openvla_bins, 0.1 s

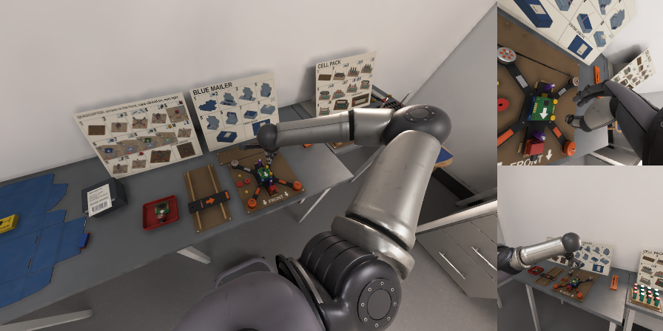R 84 -31 660, 8 69 72, 25 -71 66, 25, tips 13 21 104, 20 58 106, 6 58 105, -8 34 55. Base. Head -22 55. Camera 665, 0 -57 -82

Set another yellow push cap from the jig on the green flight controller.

127 135 127 114 121 114 79 128 128 128 128 128 128 128 128 128 128 128 128 128 128 128 128 128
